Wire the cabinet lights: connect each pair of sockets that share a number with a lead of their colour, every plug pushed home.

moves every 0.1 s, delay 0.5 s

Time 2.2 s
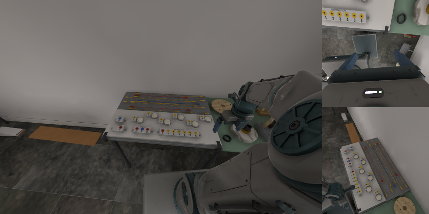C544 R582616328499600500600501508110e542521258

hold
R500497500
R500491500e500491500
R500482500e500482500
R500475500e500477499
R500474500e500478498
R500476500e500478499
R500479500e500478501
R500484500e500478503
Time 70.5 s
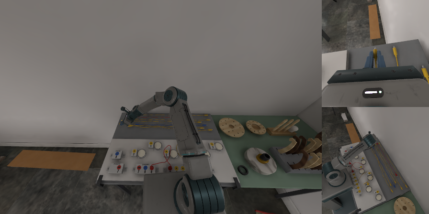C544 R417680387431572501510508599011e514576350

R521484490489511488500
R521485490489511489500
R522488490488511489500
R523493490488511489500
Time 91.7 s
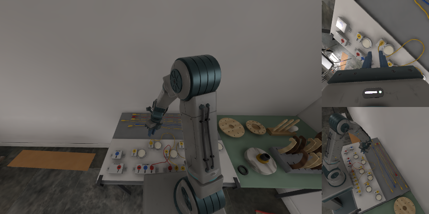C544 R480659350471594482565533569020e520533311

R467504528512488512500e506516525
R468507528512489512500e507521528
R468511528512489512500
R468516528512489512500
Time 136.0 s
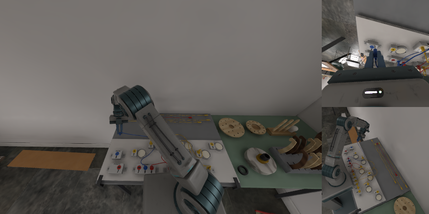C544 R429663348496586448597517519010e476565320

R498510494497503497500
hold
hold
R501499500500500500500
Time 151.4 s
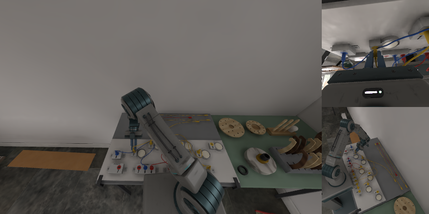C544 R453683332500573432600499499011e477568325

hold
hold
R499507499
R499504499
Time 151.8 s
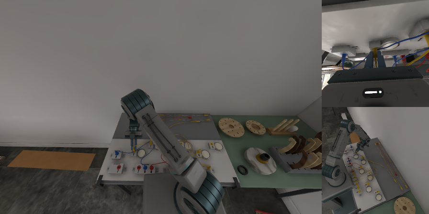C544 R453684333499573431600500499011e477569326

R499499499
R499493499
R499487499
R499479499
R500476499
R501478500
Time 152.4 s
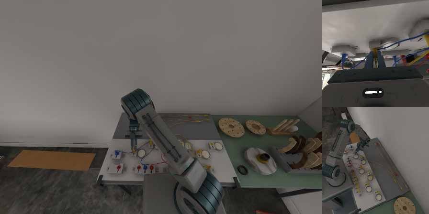C544 R454683332499573432600500499011e477568325

R501482501
R500487500
R500493500
hold
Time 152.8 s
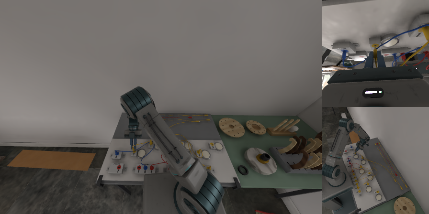C544 R453677332499574433600500499011e479563323

hold
hold
R500505500501500500500
R500511500503500500500
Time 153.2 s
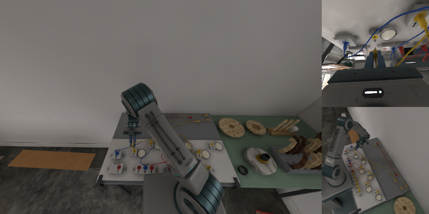C544 R453671332499574433600500499011e481559321

R500518500504500500500
R501521500504500500500
R501519500503500500500
R500515500502500500500e492507500
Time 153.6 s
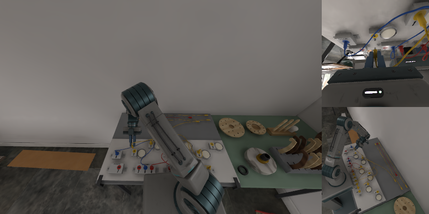C544 R453671332499574433600500499011e481559321

R500510500e493506499
R499507500e496505501
R500507501
R500508501
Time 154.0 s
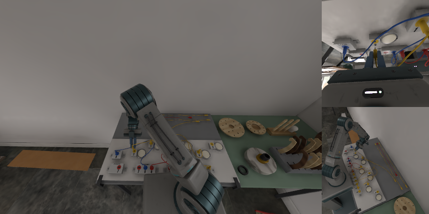C544 R454678332499577437600500499011e479562322

R500510501
R500511501
R499511501
R499511501
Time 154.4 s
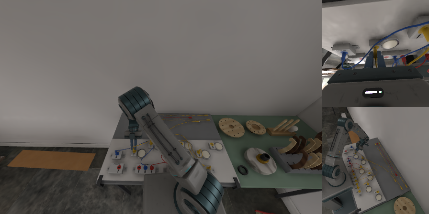C544 R454682332499578437600500499011e477565322

hold
hold
hold
R499505500
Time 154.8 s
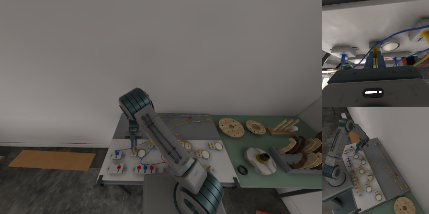C544 R453684333499577436600500499011e477567324

R499501500
R499499500
hold
hold
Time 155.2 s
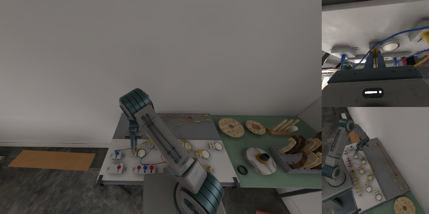C544 R453685333499577436600500499011e476567324

hold
R499499501501500500510
hold
hold
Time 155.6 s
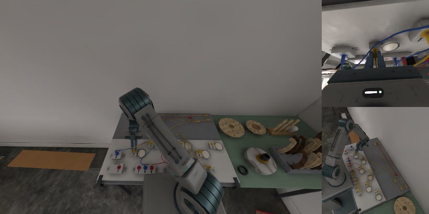C544 R454684332500578437600500499011e477566323

hold
R501498503
R501493507
R502485511500501499500
R504478515502502499500
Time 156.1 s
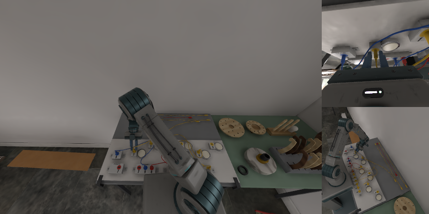C544 R454684332500579438600500499021e477565322

R508473516505504497500
R514469515507506494500
R521470514509508492500
R528474516512510490500
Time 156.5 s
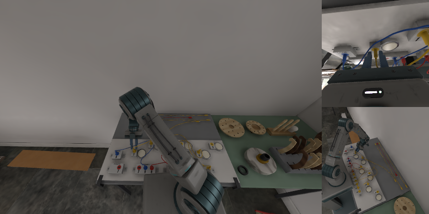C544 R454681335500579438600499499021e478564322

R536480519513511490500
R542487521513510490500e509482484
R547492523513510489500
R548493524513511489500
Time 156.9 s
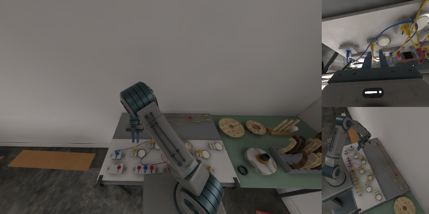C544 R459669342501584446599493490021e483555317

R549494525513511490500
R550495526513510490500
R550497526513510489500
R550498526513511489500
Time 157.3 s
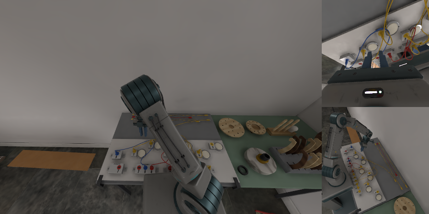C544 R476662350507592462594482473021e487547310

R551498526513511489500e497503501
R552499526513510490500e495506503
R551500526513510490500e495508506
R551501525513511489500
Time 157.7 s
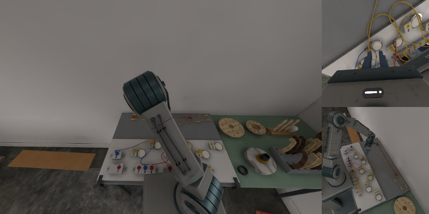C544 R497660361516596478586476454021e490543309

R551501526513511489500
R550502526513511489500
R550503526513510490500
R550505525513510490500
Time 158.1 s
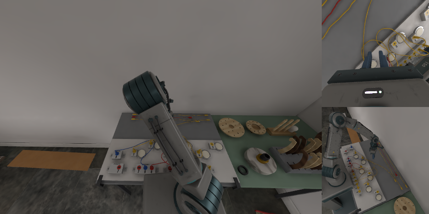C544 R518659372528596493573474437021e489545310

R550508525513511490500
R549512525513511490500
R549515525513510490500
R548519524512510490500
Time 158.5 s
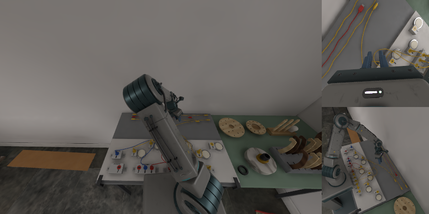C544 R539659383542591505558477422021e487551317

R545522523511509490500
R540525520510508491500
R533527516510507493500
R527528513508506494500
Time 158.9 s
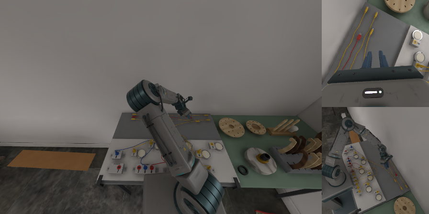C544 R560664393556582513543485411021e485563328

R520525511506505496500
R513519507504503497500
R508511504503502498500
hold
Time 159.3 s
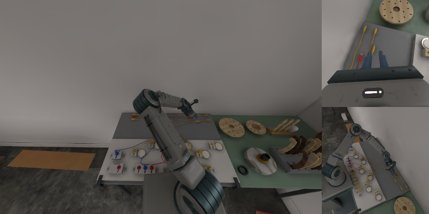C544 R577673402567572517530495405021e485582340

R501501500
hold
hold
hold
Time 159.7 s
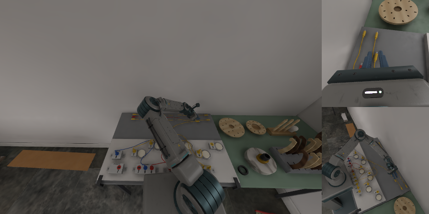C544 R584681405572567518525500403021e486594345

R500502500500503500497
R501505500500508500496
R501510500500513500500
R501514499499515500500
R501517499500512500500
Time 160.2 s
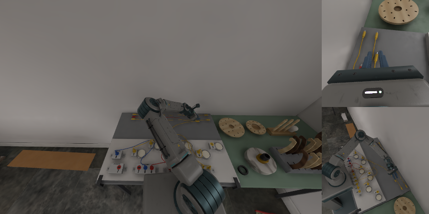C544 R584682405572567519525500403021e486595345

R500519499500508500500
R500516500500504500500
R500511500
R500506497
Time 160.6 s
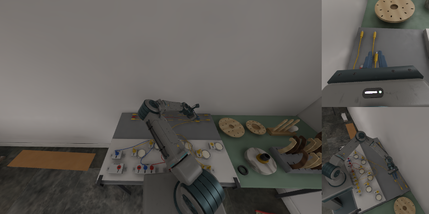C544 R584684405574567509512500401017e486603347

R500503495
R500502494
R500503495
R500505497
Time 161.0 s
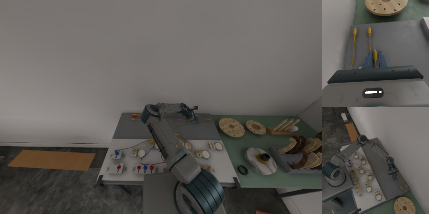C544 R584691405574567501502500400017e487610348

R500505499
hold
hold
R500502500500500500483
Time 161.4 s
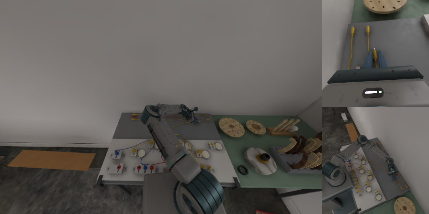C544 R584693403574567501502500400017e486611348

hold
hold
hold
R500500501
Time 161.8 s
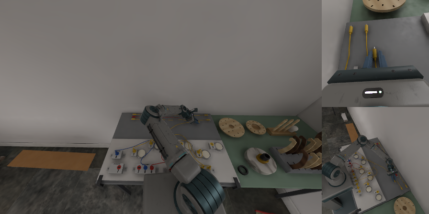C544 R584694403574567501502500400017e486611348

R500496501
R500489501
R500478498498498502500
R498470495496496504500
R495464492494494507500
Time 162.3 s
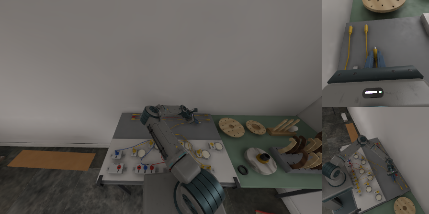C544 R584694402574567501502500400011e486612348

R493461488492492508500
R492461485490490510500
R490465482489489511500
R488471479489489511500
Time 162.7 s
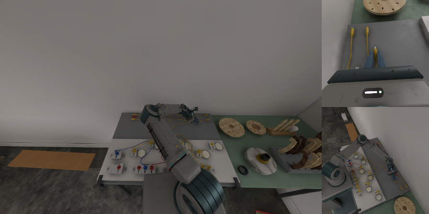C544 R584688402573568502504498400011e487602347

R487476476489489511500
R486480474489489511500
R485482473488489511500e515463480
R484485472488489511500e514467480
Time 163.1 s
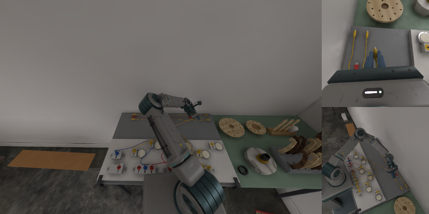C544 R581672397564577501517487402011e492578342

R484487472489490511500
R484491471489490511500
R484495471489489511500
R483498471489489511500
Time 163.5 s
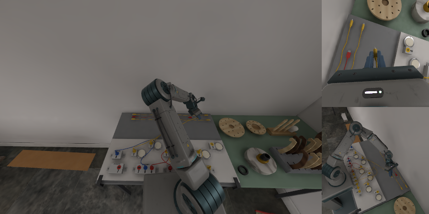C544 R575663386551586497535476409011e498559333

R483499470488489511500
R483500469488489511500
R483501469489489511500
R482501470489490512500
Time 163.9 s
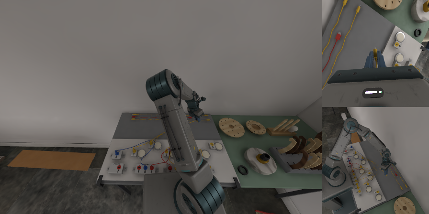C544 R568658375538592490553469421011e505548326

R482502470489490512500
R483503470489489511500
R483503469489489511500
R482503469488489511500
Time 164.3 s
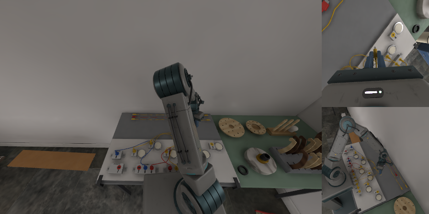C544 R561658362526594479570467436011e511541320

R482505469488489511500
R482507469489489511500
R482509469489490511500
R482511469489490511500
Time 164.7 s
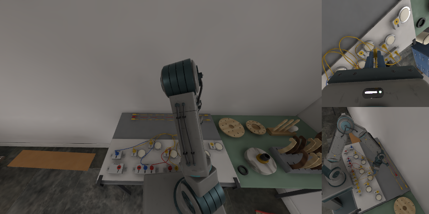C544 R554659349514593467583471453011e515538317

R483514469489489511500
R483516471489490511500
R485517473490491510500
R487519477492492508500
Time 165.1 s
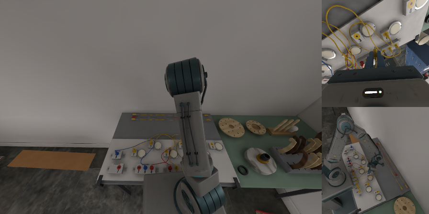C544 R547662336506589454593479471011e517538318

R489519481493493507500
R492516487495495505500e494515516
R495511492497497504500
hold
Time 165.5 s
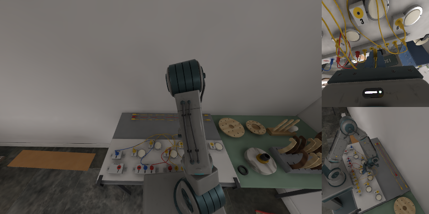C544 R539668323500580441599491488011e517542324

hold
R500500500500500500500
hold
R500500499
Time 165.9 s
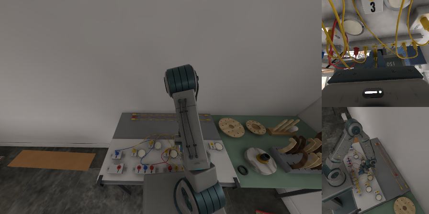C544 R535675316499575434600499498011e515549331

R500501494
R500502488
R500504482
R500505479
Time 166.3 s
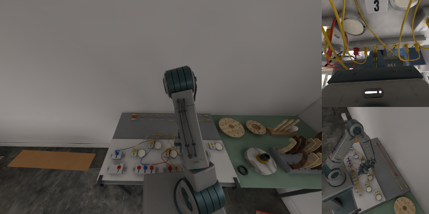C544 R535676315499574433600500498011e516549331

R500506482
R500507487
R500508493
R500507497
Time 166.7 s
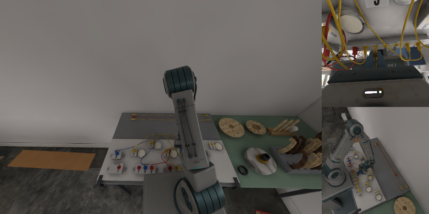C544 R535677311499574433600500498011e516549331

R500507500
R500508500
R500509501
R499510500
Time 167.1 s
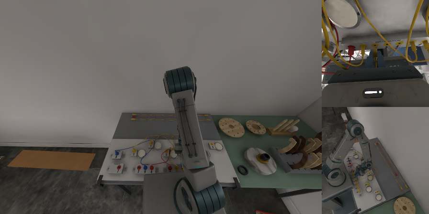C544 R535680305499574433600500498011e516550333

R499510500
R499509500
R499510500
hold
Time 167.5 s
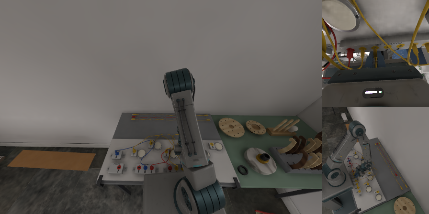C544 R535682305499574432600500498011e516553335

hold
R499507501
R499503500
R500500500
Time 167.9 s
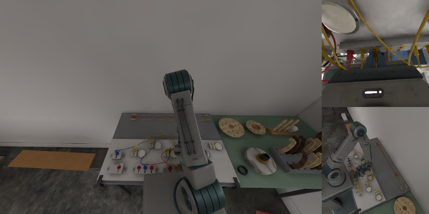C544 R535683305499573431600500498011e516555337

R500499500
hold
hold
R499499501500500500510
hold
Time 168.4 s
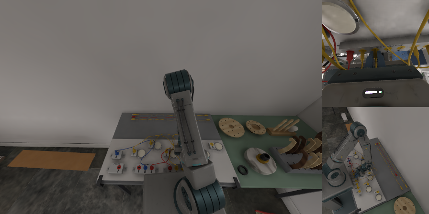C544 R535683305499574432600500498011e516554336

hold
hold
R501497503
R501493508
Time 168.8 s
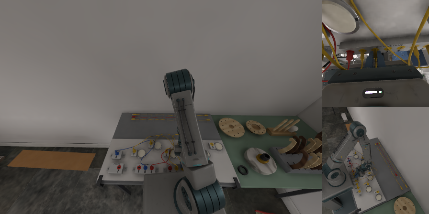C544 R535683305499574433600500498021e516553336

R500486513501499501500
R498479516502498502500
R495474518504496504500
R491472518506493506500
R486473518509491508500
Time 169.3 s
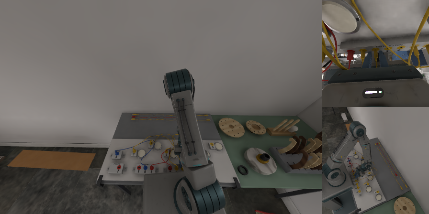C544 R535682306499574433600500498021e516552334

R481476520511489510500
R476481524511489511500
R472487529511489511500
R469491532511489512500
